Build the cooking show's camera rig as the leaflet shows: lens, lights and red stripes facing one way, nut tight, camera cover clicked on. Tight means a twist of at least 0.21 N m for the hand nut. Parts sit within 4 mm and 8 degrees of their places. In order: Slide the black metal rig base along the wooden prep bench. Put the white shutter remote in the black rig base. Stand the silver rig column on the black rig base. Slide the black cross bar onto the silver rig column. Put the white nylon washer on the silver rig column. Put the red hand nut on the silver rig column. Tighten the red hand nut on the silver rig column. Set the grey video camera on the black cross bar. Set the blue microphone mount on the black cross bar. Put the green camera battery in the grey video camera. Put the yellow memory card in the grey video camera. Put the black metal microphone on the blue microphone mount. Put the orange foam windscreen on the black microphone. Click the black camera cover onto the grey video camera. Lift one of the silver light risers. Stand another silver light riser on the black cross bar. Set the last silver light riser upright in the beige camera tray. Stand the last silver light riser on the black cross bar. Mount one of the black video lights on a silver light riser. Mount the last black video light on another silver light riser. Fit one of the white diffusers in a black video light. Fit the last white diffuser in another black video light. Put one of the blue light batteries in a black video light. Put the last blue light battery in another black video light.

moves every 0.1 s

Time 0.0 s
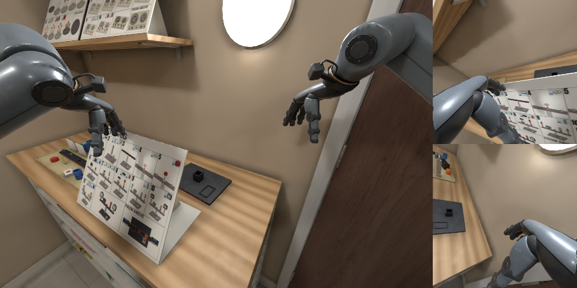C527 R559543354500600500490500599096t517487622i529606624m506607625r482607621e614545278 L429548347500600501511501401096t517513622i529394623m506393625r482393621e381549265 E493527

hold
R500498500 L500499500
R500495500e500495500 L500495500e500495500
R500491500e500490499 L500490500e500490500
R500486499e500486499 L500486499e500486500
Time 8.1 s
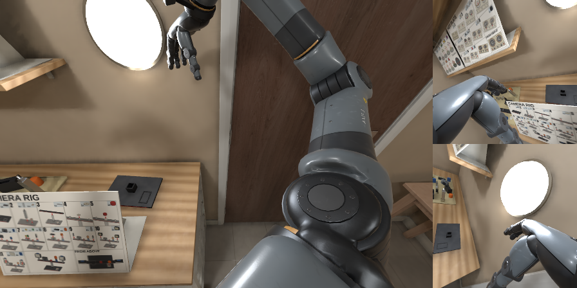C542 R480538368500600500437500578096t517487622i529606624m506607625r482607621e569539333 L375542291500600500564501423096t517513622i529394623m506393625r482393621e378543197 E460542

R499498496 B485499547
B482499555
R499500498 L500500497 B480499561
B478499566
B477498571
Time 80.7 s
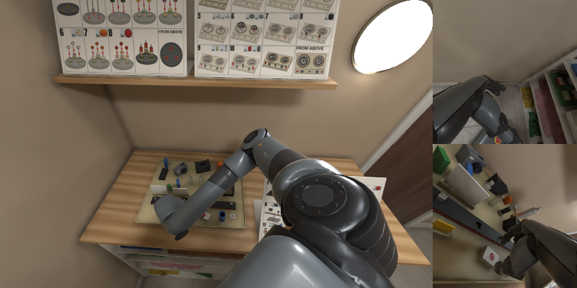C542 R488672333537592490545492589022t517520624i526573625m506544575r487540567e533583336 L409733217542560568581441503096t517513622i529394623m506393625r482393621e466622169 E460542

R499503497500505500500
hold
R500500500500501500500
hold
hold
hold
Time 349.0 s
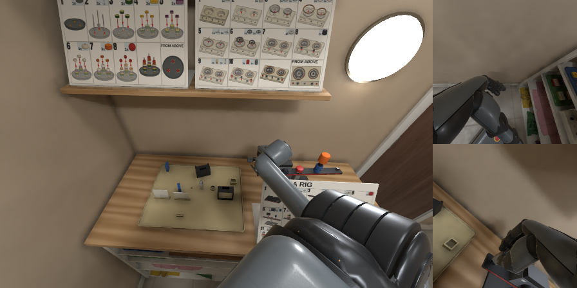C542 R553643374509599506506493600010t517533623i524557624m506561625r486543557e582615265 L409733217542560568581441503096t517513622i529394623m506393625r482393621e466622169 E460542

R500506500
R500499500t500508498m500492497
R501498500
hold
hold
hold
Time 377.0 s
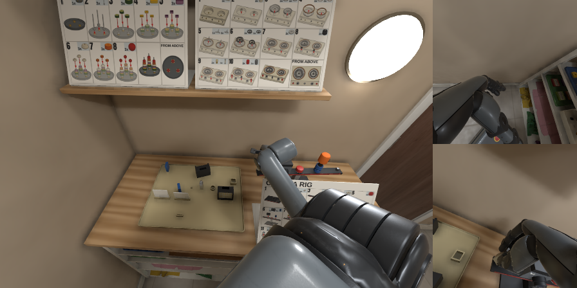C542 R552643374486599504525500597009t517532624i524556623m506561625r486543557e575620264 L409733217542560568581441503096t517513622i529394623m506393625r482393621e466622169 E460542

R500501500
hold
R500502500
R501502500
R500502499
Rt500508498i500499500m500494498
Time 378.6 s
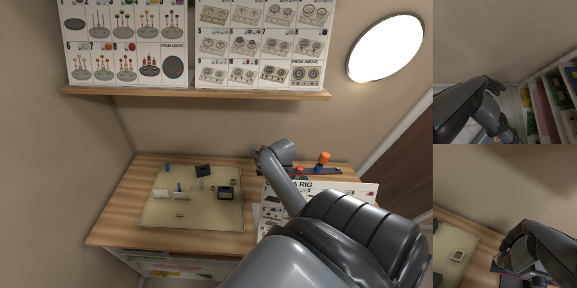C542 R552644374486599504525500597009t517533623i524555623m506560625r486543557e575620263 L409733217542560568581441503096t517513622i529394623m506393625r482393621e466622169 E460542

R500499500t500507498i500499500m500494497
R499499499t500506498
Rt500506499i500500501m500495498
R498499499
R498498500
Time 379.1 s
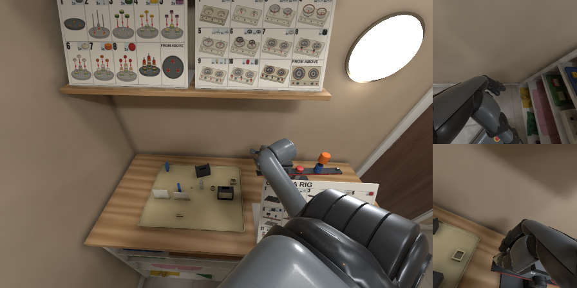C542 R551643373486599504525500597009t517532624i524556624m506561625r486543557e575620263 L409733217542560568581441503096t517513622i529394623m506393625r482393621e466622169 E460542

R499500500
hold
R500502500
hold
R500502500
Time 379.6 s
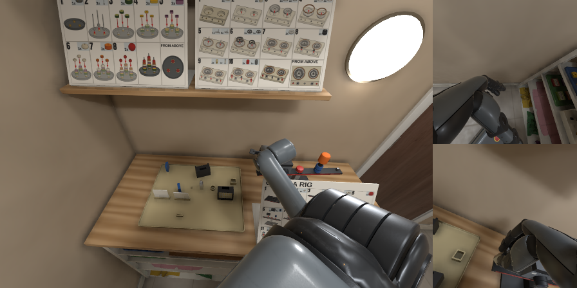C542 R551644373486599504525500597009t517533624i524556624m506561625r486543557e574620263 L409733217542560568581441503096t517513622i529394623m506393625r482393621e466622169 E460542

R500502500
R500502500
hold
R500502500
R500502500
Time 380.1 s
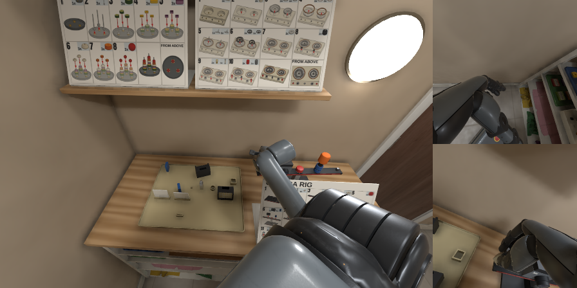C542 R551645374486599504525500597009t517533624i524556624m506561625r486543557e574620263 L409733217542560568581441503096t517513622i529394623m506393625r482393621e466622169 E460542

R500502500
hold
R500502500
R501502500
R501502500
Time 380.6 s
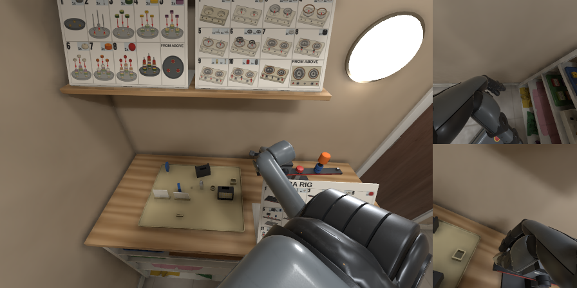C542 R551646374486599504525500597009t517533624i524556624m506561625r486543557e574620263 L409733217542560568581441503096t517513622i529394623m506393625r482393621e466622169 E460542

hold
R500502500
R500502500
R500502500
hold
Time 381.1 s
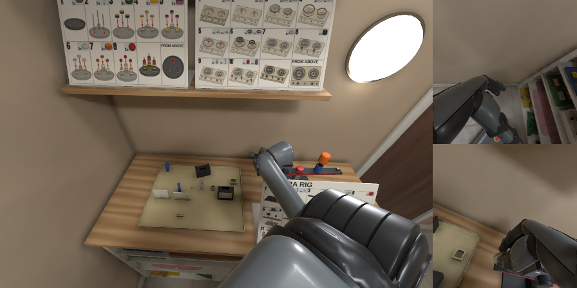C542 R551647374486599504525500597009t517533624i524556624m506561625r486543557e574620263 L409733217542560568581441503096t517513622i529394623m506393625r482393621e466622169 E460542

R501501499
R501502500
R500502500
R500502500500500501500
R501503500t500507498i500498499m500494498
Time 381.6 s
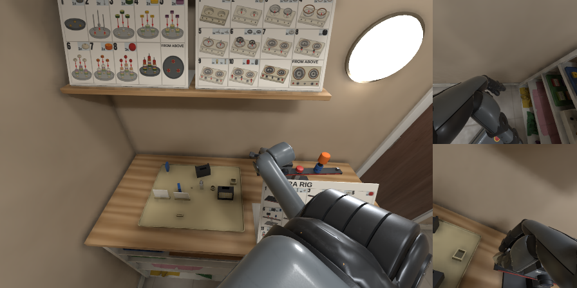C542 R551647374485599504525500597009t517533624i524556624m506561625r486543557e574620262 L409733217542560568581441503096t517513622i529394623m506393625r482393621e466623169 E460542

R501503500t500508497
Rt500509497m500493497
Ri500498499
hold
R500502500m500494498
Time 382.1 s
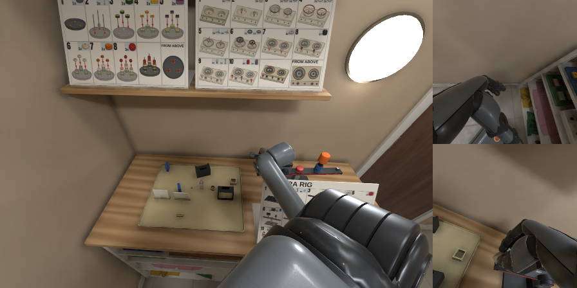C542 R551648374485599504525500597009t517533623i524555623m506560625r486543557e574620262 L409733217542560568581441503096t517513622i529394623m506393625r482393621e466622169 E460542

R500500500
hold
hold
hold
hold
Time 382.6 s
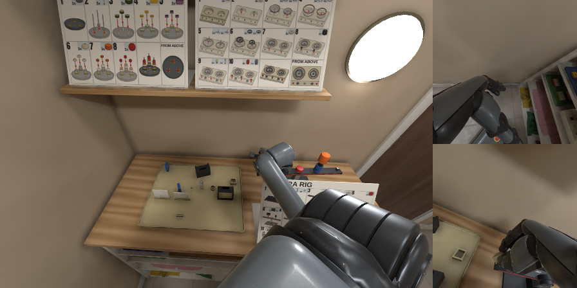C542 R551647374485599504525500597009t517533623i524555623m506560625r486543557e574620262 L409733217542560568581441503096t517513622i529394623m506393625r482393621e466622169 E460542

R501498500
R501496501t499505499i500500499m500495498
R500492501
R499488500
R500487500i500500501
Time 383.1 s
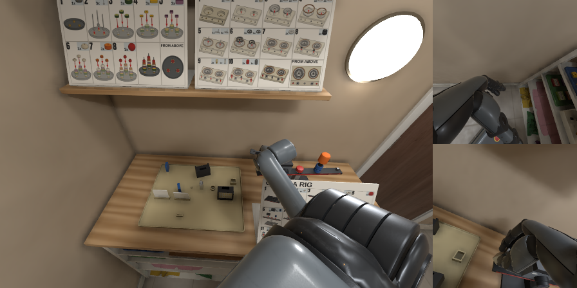C542 R551643374485599504525500597010t517532624i524556623m506561625r486543557e574620263 L409733217542560568581441503096t517513622i529394623m506393625r482393621e466622169 E460542

R500489500
R500493500
R500497500
hold
R500499500
hold
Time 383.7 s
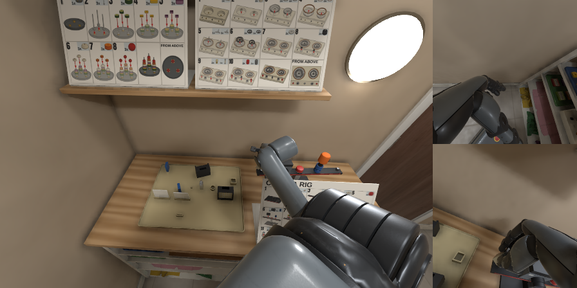C542 R551641374485599504525500597010t517532624i524556624m506561625r486543557e574620264 L409733217542560568581441503096t517513622i529394623m506393625r482393621e466622169 E460542

hold
hold
R502500500499500503500
R504501500497500507500
R506502501495499510500
R507502501494499511500
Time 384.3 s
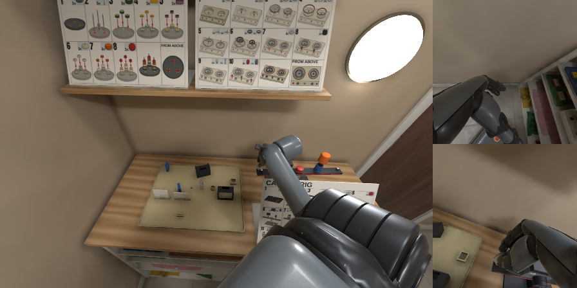C542 R552641374476597500524506597010t517532624i524556624m506561625r486543557e575620265 L409733217542560568581441503096t517513622i529394623m506393625r482393621e466622169 E460542

R506502501496500509500
R503502500t501507498i500499499
R500502500
R500502500
R500503500
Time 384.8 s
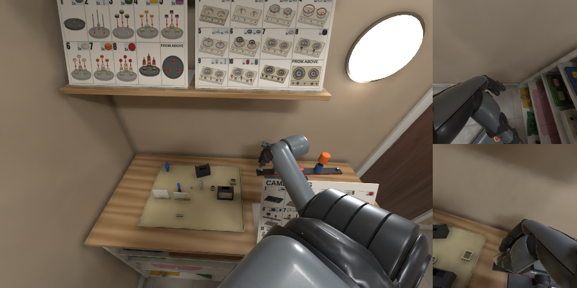C542 R553642374468595496524512597009t517533623i524556623m506561625r486543557e575620265 L409733217542560568581441503096t517513622i529394623m506393625r482393621e466622169 E460542

R500504500
R500504500
R500504500
R500504500
R500504499t499505499
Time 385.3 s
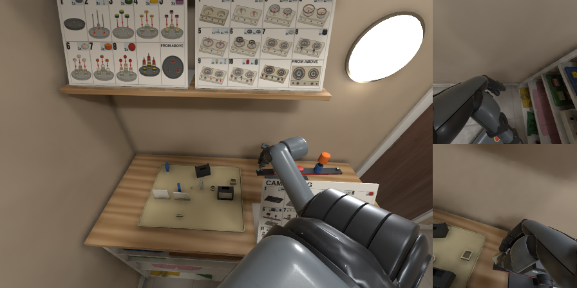C542 R553645374468595496524511597009t517533623i524556623m506561625r486543557e575620265 L409733217542560568581441503096t517513622i529394623m506393625r482393621e466622169 E460542

R500504499
R500505500
R501504500
hold
hold
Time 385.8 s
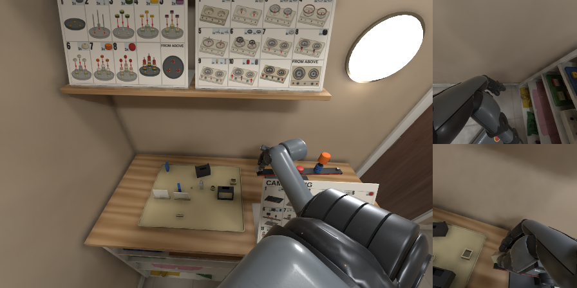C542 R553646374468595496524511597010t517532624i524555623m506561625r486543557e574620264 L409733217542560568581441503096t517513622i529394623m506393625r482393621e466622169 E460542

hold
Rt500503499m500497499
Rt501500500m500499500
Rt500499500i500501500m500501500
Rt500498500i500502500m500502500
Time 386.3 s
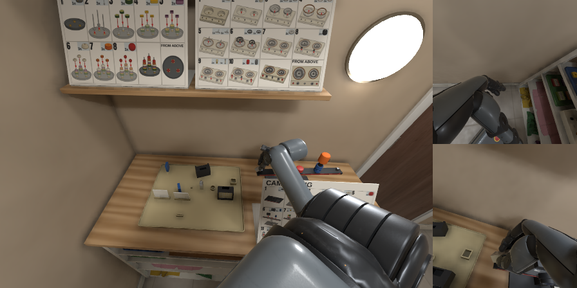C542 R554646374468595496524511596012t517531624i524556623m506562626r486543557e574620264 L409733217542560568581441503096t517513622i529394623m506393625r482393621e466622169 E460542

Rt499498500i500503501m500503500
Rt500497500i500504501m500503500
Rt500493500i501510501m500508499r500498504
Ri501510501r500498506
Rt500496500i501509501r500498507
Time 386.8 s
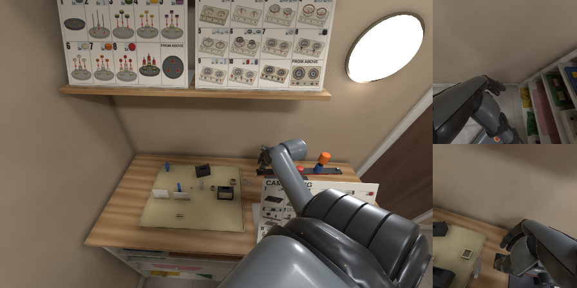C542 R554646374469595496524511596028t517524624i525566624m506570625r487541561e574620264 L409733217542560568581441503096t517513622i529394623m506393625r482393621e466622169 E460542

Rr500499505
Rr500499504
Ri500501500
R500496500m500499500r500500502
R500488500
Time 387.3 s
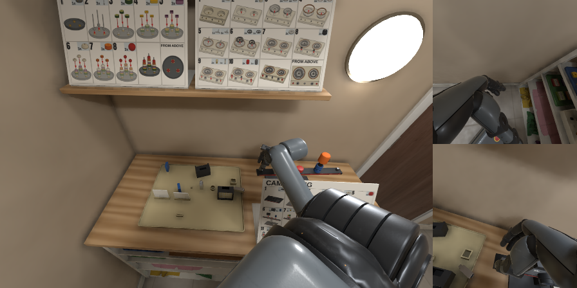C542 R554645374469595496524511597030t517523624i526570625m506570625r487540566e574620264 L409733217542560568581441503096t517513622i529394623m506393625r482393621e466622169 E460542

R499478500
R499468500
R489471500500499499500t500498500i500502500m500502500
R471486500500497496500
R457503500500496494500i500502500
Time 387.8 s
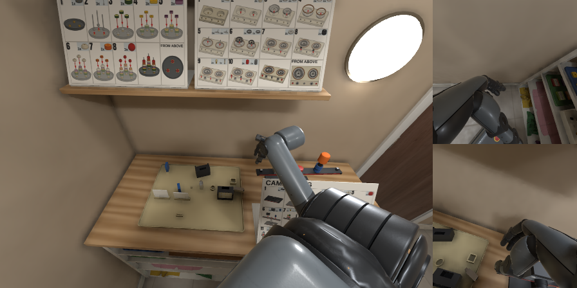C542 R547634374471596496522511597033t517522624i526571625m506571625r487540567e575619270 L409733217542560568581441503096t517513622i529394623m506393625r482393621e465622169 E460542

R451517500500497494500
R451525500501497494500
R451526500502496495500
R452526500501496495500e485505510
R452527500501496494500
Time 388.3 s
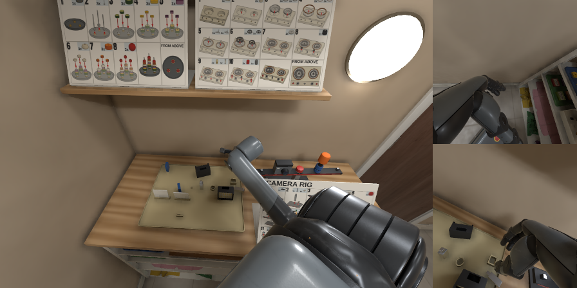C542 R519648374484599496516507598034t517521624i526572625m506572625r487540567e567623275 L409733217542560568581441503096t517513622i529394623m506393625r482393621e466623169 E460542

R452527500502496494500
R450526499502496494500
R451526499501497495500
R453525499501497495500
R457523499502496495500
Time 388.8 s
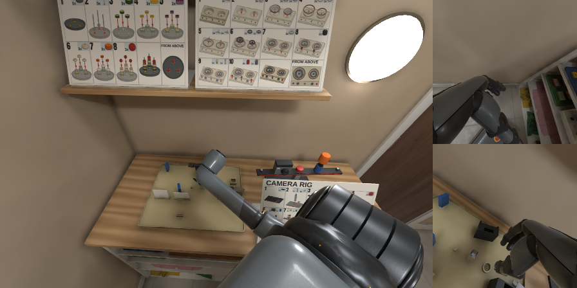C542 R495661374494600497510503599034t517521624i526572625m506572625r487540567e554625282 L409733217542560568581441503096t517513622i529394623m506393625r482393621e466622169 E460542

R464520500502497496500
R473515500501498497500
R483509499
R491505499501499499500
R495502499
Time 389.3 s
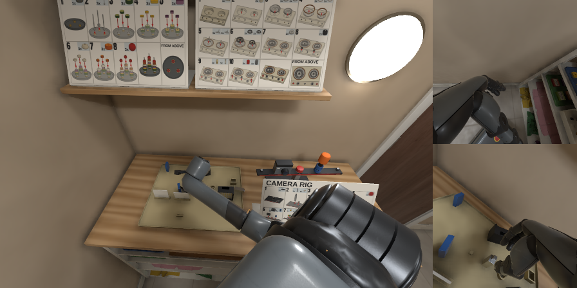C542 R482668374501600500506500600034t517521624i526572625m506572625r487540567e545626286 L409733217542560568581441503096t517513622i529394623m506393625r482393621e466622169 E460542

R498501500
hold
hold
hold
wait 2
R500507500
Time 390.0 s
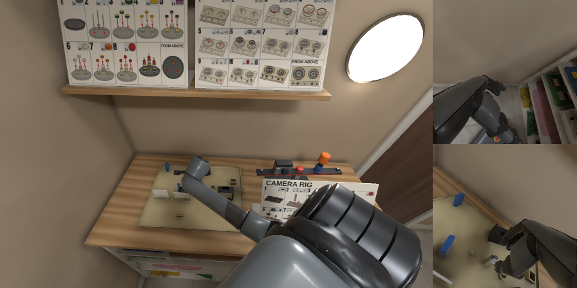C542 R482668374500600500506500600034t517521624i526572625m506572625r487540567e544626286 L409733217542560568581441503096t517513622i529394623m506393625r482393621e466623169 E460542

R499516500
R499525500e500500501
R499529500e500500501
R500526500e499500500
R500519500e498500500
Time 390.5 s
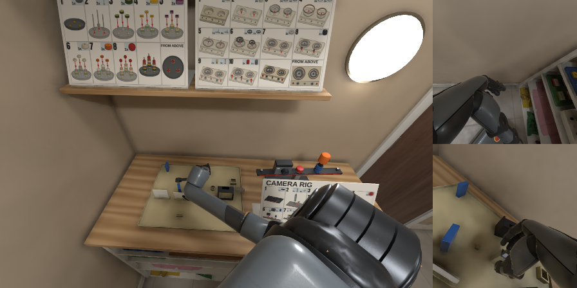C542 R481682374501600500506500600034t517521624i526572625m506572625r487540567e544626286 L409733217542560568581441503096t517513622i529394623m506393625r482393621e466623169 E460542

R500510499
hold
hold
Rt500505500i500497500m500497500
Rt500507500i500495500m500495500
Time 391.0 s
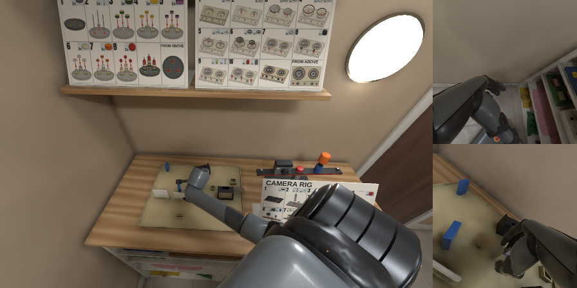C542 R481683374500600500506500600031t517523624i526571625m506570625r487540567e544626286 L409733217542560568581441503096t517513622i529394623m506393625r482393621e466622169 E460542

Ri500495500m500495500
Rt500505500i499495500m500495500
Rt500505500i499495500m500495500
Rt500505500i499495500m500495500
Rt500505500i499494500m500495500
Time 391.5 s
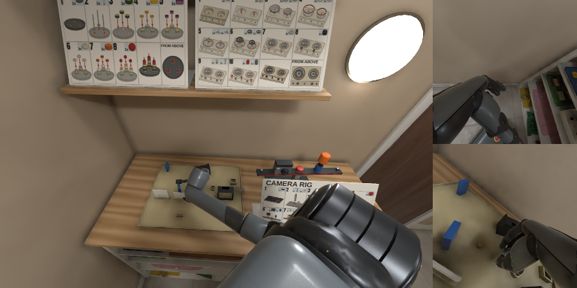C542 R481683374500600500506500600016t517531624i525563625m506563625r487540567e544626286 L409733217542560568581441503096t517513622i529394623m506393625r482393621e466622169 E460542

Rt500501500i500496500m500499500
Rt500505498i500498499m500498499
R500501500500501500500t501509497i500497498m500497498r500500497
Rt501512496i500496498m500495498
Rm500495498r500500497
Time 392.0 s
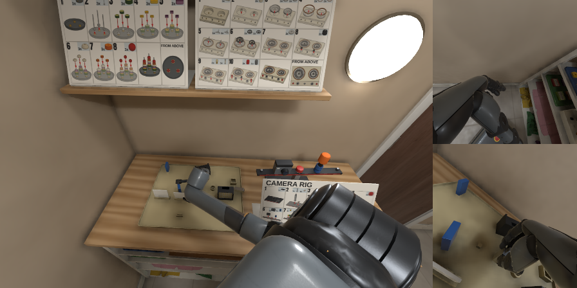C542 R481683374500600500507500600014t517533623i525563625m506562625r487540564e544626286 L409733217542560568581441503096t517513622i529394623m506393625r482393621e466622169 E460542

R500499500i500494498r500500497
R500498500r500500497
R500496500r500500497
R500492500
R501490500r500500497
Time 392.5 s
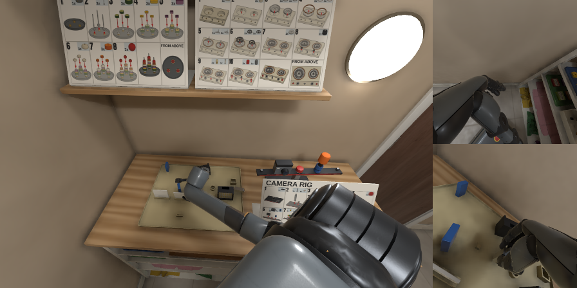C542 R481681374500600500507500600013t517533623i525562624m506562625r487540560e544626286 L409733217542560568581441503096t517513622i529394623m506393625r482393621e466622169 E460542

R500490500
R500492500
Rr500501498
hold
R500499500
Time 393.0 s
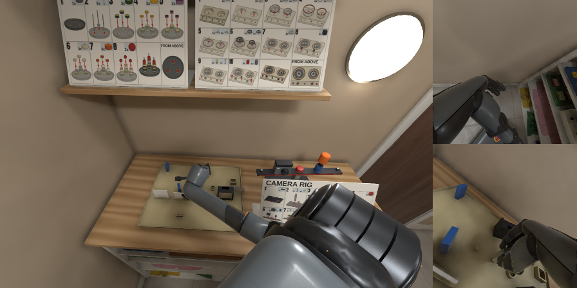C542 R481678374500600500507500600013t517533623i525562624m506562625r487541557e544626286 L409733217542560568581441503096t517513622i529394623m506393625r482393621e466622169 E460542

R500499500r500502499
R500498500
R501492500
R504484500
R513477500
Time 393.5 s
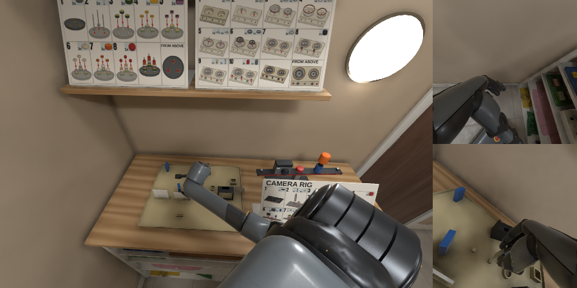C542 R483673374500600500507500600013t517533623i525562624m506562625r486543556e545626286 L409733217542560568581441503096t517513622i529394623m506393625r482393621e466622169 E460542

R522472500500499500500
R533470500500499499500
R540470499500499499500e529497494
R543470500e531495494
R544469500
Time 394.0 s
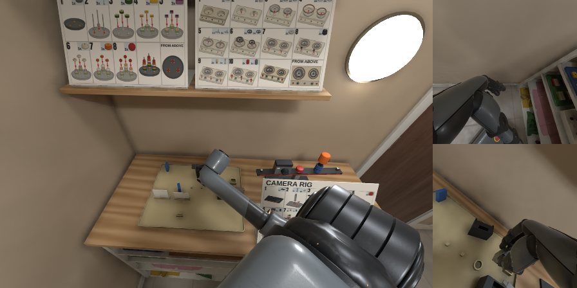C542 R502657374501600500506500600013t517533623i525562624m506562625r486543556e558624282 L409733217542560568581441502096t517513622i529394623m506393625r482393621e466623169 E460542

R544469500500499499500
R544469500
R544469500
R544470500
R544470500500499499500
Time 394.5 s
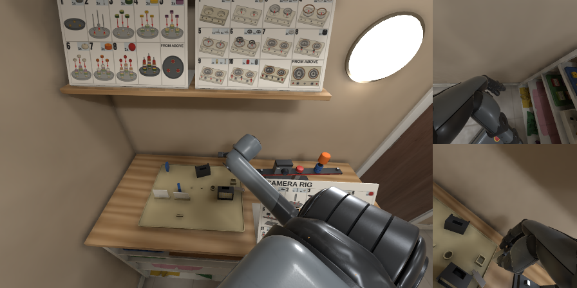C542 R527640374501600500505499600013t517533623i525562624m506562625r486543556e571620277 L409733217542560568581441502096t517513622i529394623m506393625r482393621e466622169 E460542

R544469500
R544470500500499499500
R544472499
R547477500500499499500
R550482500
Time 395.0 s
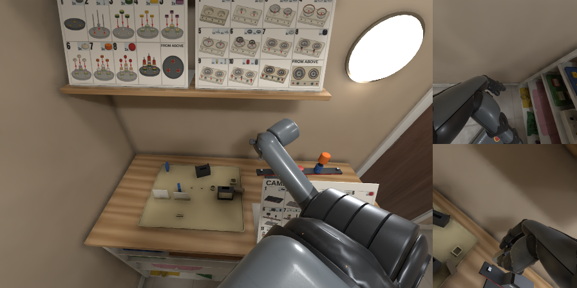C542 R552625373502600501502499600013t517533623i525562624m506562625r486543556e582615273 L409733217542560568581441502096t517513622i529394623m506393625r482393621e466622169 E460542

R551486500e518488489
R552488500500499499500e517488489
R552489500
R552489500
R552488500500500499500
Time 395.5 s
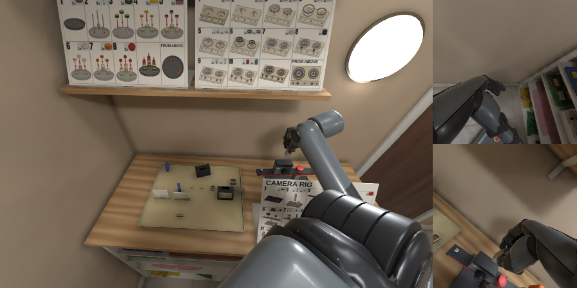C542 R578619373503600501501499600013t517533623i525562624m506562625r486543556e590609268 L409733217542560568581441502096t517513622i529394623m506393625r482393621e466622169 E460542

R552488499500499499500
R552488500500499499500
R552489500
R552491500500499499500
R553494500
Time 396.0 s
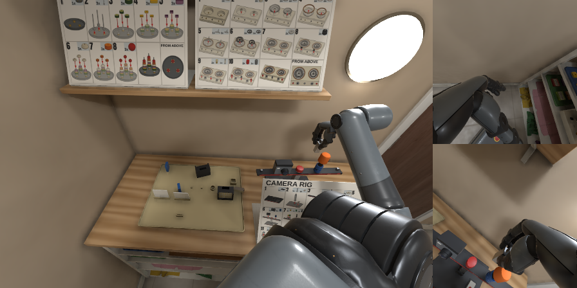C542 R610613372504600500499500600013t517533623i525562624m506562625r486543556e596603268 L409733217542560568581441502096t517513622i529394623m506393625r482393621e466622169 E460542

R553497500
R552501499501500499500
R547513499501499499500
R541526500
R532537500
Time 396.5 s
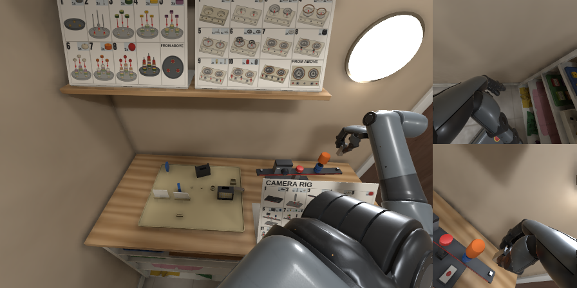C542 R636620372504600501498499600013t517533623i525562624m506562625r486543556e599598270 L409733217542560568581441502096t517513622i529394623m506393625r482393621e466622169 E460542

R523541500500500499500
R517538500
R513530500
R508520500
R504512500m500494498
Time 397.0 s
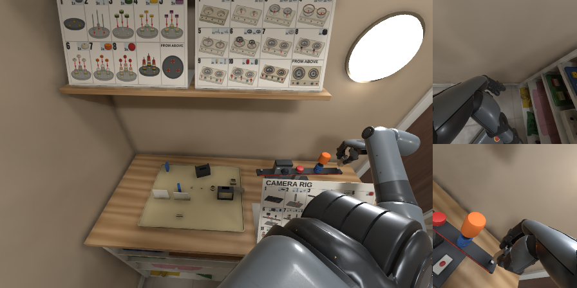C542 R643636372504600501498499600013t517533623i525562624m506562625r486543556e598600272 L409733217542560568581441503096t517513622i529394623m506393625r482393621e466622169 E460542

R502506500
hold
R500501500
hold
hold
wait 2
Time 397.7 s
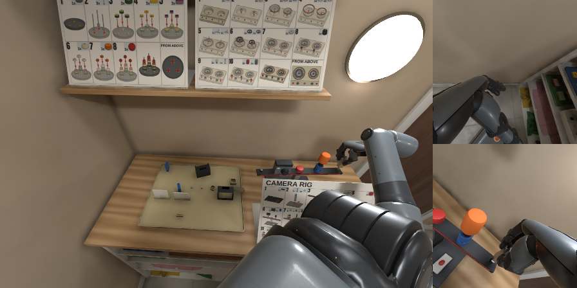C542 R644638372505600501498499600013t517533623i525562624m506562625r486543556e597600273 L409733217542560568581441503096t517513622i529394623m506393625r482393621e466622169 E460542

R500500499501499500500
R500502498501497500500
R500504498501497500500
R500505499
R500506500
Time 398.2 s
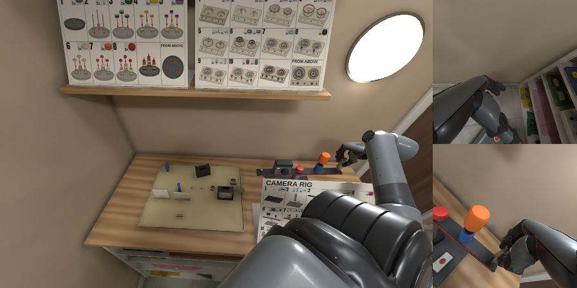C542 R644640371505600503494498600013t517533623i525562624m506562625r486543556e597601272 L409733217542560568581441503096t517513622i529394623m506393625r482393621e466622169 E460542

R500505500
R500504500
R500503500
R500503500
R500504500
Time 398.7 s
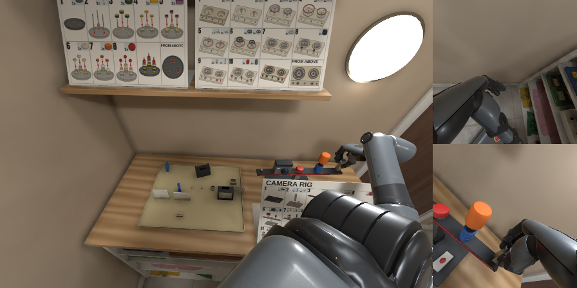C542 R644642371505600502494498600013t517533623i525562624m506562625r486543556e597601272 L409733217542560568581441503096t517513622i529394623m506393625r482393621e466622169 E460542

R500504500
R500504500
R500504500
R500504500
R500504500
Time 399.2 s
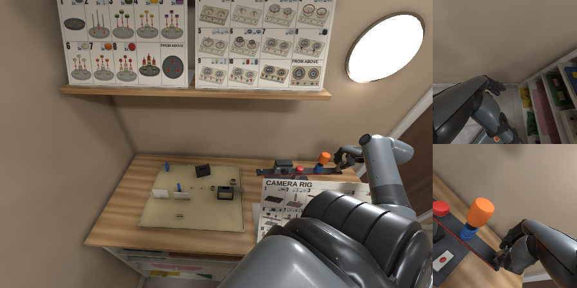C542 R644644372505600502495498600013t517533623i525562624m506562625r486543556e596602273 L409733217542560568581441503096t517513622i529394623m506393625r482393621e466622169 E460542

hold
hold
R499500500
hold
hold
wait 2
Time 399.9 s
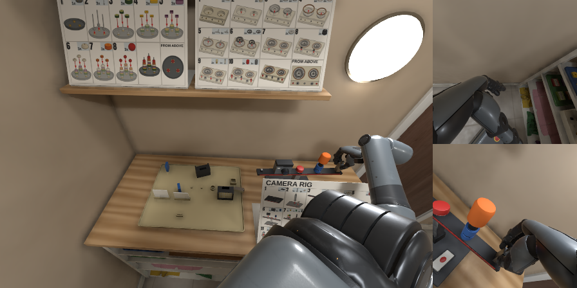C542 R644645372505600502494498600013t517533623i525562624m506562625r486543556e596602273 L409733217542560568581441503096t517513622i529394623m506393625r482393621e466622169 E460542

R499501500
hold
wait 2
Rt500505499i500498500m500497499
Rt501500500i500501500m500499500
Rt500499500m500501500
